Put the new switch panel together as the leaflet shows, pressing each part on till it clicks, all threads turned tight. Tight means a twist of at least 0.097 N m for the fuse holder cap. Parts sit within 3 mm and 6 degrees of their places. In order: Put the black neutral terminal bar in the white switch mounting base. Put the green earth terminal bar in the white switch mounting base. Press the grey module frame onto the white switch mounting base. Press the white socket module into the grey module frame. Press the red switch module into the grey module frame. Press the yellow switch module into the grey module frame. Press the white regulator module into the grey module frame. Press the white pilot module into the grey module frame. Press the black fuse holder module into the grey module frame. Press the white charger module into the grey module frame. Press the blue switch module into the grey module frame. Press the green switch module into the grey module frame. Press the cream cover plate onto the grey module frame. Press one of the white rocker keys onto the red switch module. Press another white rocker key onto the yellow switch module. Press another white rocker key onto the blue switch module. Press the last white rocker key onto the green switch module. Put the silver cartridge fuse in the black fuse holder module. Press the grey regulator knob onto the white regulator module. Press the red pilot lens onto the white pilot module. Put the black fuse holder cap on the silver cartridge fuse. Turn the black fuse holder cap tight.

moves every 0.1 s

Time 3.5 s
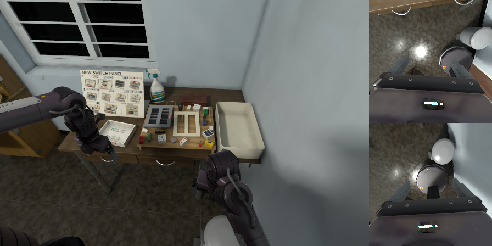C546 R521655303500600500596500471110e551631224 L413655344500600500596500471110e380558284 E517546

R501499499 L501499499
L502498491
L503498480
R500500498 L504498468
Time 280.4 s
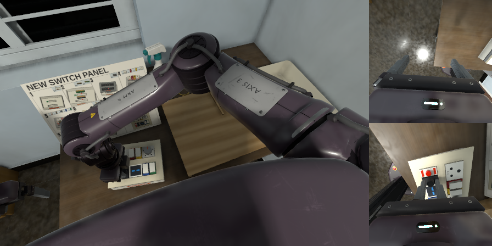C560 R442659285500600500486500599024e504560312 L375649259500600500594500534110e372553191 E480560

R501500499500450500500
R502499500500449500500
R502499500500449500500
R501499500500449500500e495490496 Le499499502
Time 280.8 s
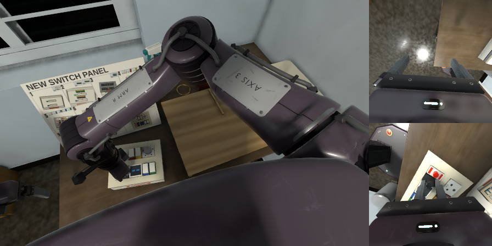C560 R443659286500600500420500560024e502553311 L375649259500600500594500534110e372553191 E480560

R501499499500449500500e497498498
R501499499500449500500e498498499 Le500501501
R501499500500449500500e498500499
R501499500500450500500e500502500 Le499499502
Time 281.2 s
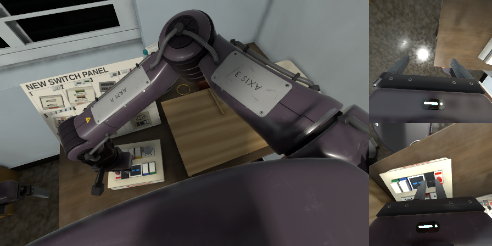C560 R442658286500600500401500486024e501551310 L375649259500600500594500534110e372553191 E480560

R502500499500450500500e498500499
R502500499500449500500e498500498
R501499499500448500500e499503499
R501499500500449501500e499500499 Le499499503
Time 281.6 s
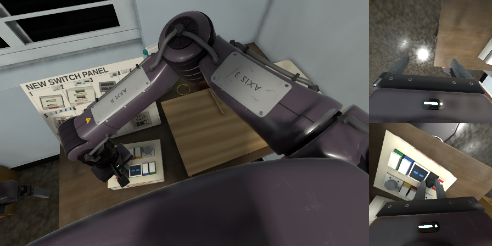C560 R443659285501600500440501420024e501551310 L375649259500600500594500534110e372553191 E480560

R501500500500449501500e499500500
R501499499500449500500e499503499 Le499500502
R501499499500450500500e497499499
R501499499500450500500e498500499
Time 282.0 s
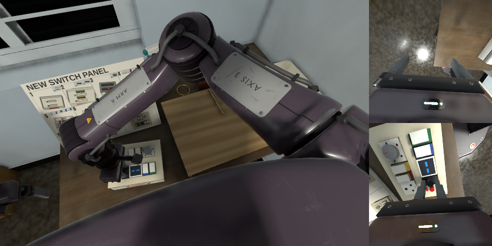C560 R443659285500600500513500401024e501551310 L375649259500600500594500534110e372553191 E480560

R501499499500449500500e499503500
R502500499500450500500e498499498
R502499500500459500500e498499499
R501499500500470500500e499504500
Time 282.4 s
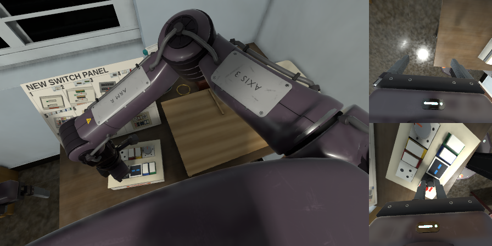C560 R443659285500600500576500435024e501551310 L375649259500600500594500534110e372553191 E480560

R501500500500483500500
hold
hold
hold
R501499499500500500476
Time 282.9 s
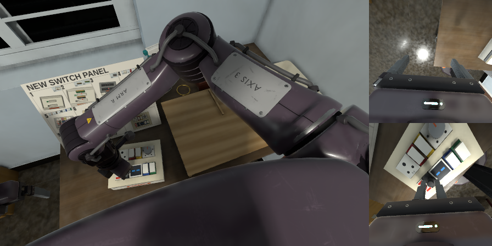C560 R443659285500600500585500447024e501552311 L375649259500600500594500534110e372553191 E480560

hold
hold
hold
hold
hold
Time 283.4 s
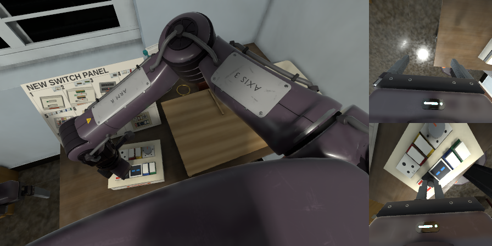C560 R442659285500600500585500447016e501552310 L375649259500600500594500534110e372553191 E480560

hold
hold
R501501500500510500500
R501502500500521500500
R501502500500533501500
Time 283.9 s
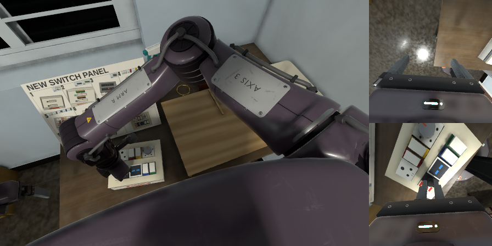C560 R442659286500600500571500430016e501553311 L375649260500600500594500534110e372553191 E480560

R501502500500544501500
R501502500500549500500
R501502499500549500500
R502502499500549500500
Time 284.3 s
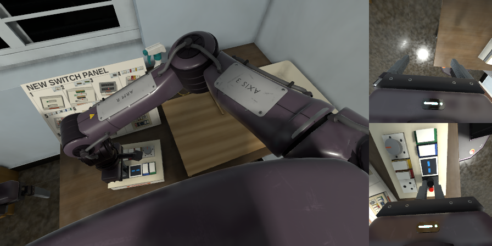C560 R442659286500600500506500400016e504560312 L375649259500600500594500534110e372553191 E480560

R502502499500550501500
R502502499500550501500
R502502499500550500500e502510499
R501502499499549500500e498504498
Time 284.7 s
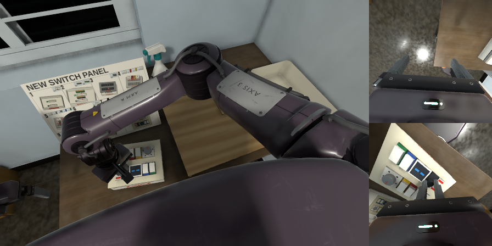C560 R442659286500600500436500423016e506566312 L375649259500600500594500534110e372553191 E480560

R501502499499549500500e499502499
R501502499500550500500e499505498
R501502499500550500500e500502499
R501502499500550500500e500502499
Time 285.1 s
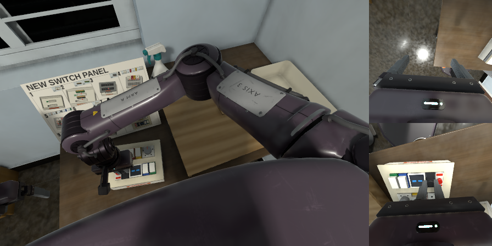C560 R442659286500600500401500488016e506566312 L375649259500600500594500534110e372553191 E480560

R501502499500549500500e499500499
R501502499500549501500e499502499
R501502499500550501500e498500499
R501502499500550500500
